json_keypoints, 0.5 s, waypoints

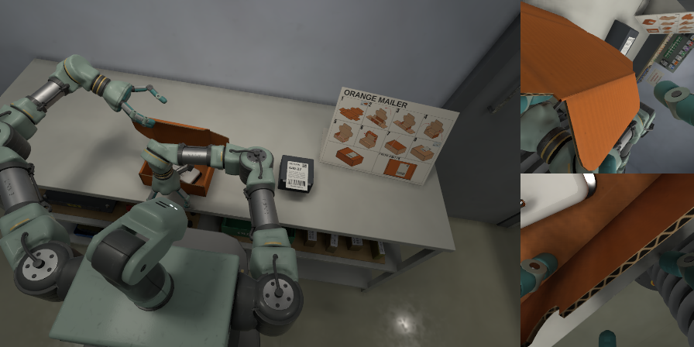R 390 139 820, -6 -1 -100, -97 -25 6, 98, tips 0 -56 146, 50 29 147, -50 29 147. L 557 204 1045, -9 -88 -46, 84 -31 44, 94, tips 0 53 146, 50 -30 146, -46 -27 146. Base. Camera -68 -142 1754, 55 -1 -84, 12 -99 9
{"right": {"points": [396.7, 140.1, 939.4, 446.8, 154.3, 816.2, 332.6, 124.2, 823.0], "thumb": [0.0, -55.7, 146.3], "index": [50.3, 29.1, 147.1], "middle": [-49.8, 28.9, 146.7]}, "left": {"points": [567.3, 309.6, 1100.2, 605.0, 185.8, 1070.3, 509.1, 221.3, 1019.9], "thumb": [0.0, 53.2, 146.4], "index": [50.2, -29.9, 145.8], "middle": [-46.3, -26.6, 146.4]}, "base": [0.0, 0.0, 0.000]}

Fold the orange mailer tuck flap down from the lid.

{"right": {"points": [396.9, 139.7, 933.5, 441.7, 152.1, 808.8, 330.9, 122.9, 819.2], "thumb": [0.0, -50.5, 147.7], "index": [50.6, 29.3, 147.1], "middle": [-50.6, 29.4, 146.8]}, "left": {"points": [585.7, 315.7, 1090.1, 624.8, 197.1, 1049.9, 522.7, 217.1, 1030.8], "thumb": [0.0, 49.1, 146.4], "index": [45.8, -26.5, 146.1], "middle": [-42.2, -24.7, 146.4]}}
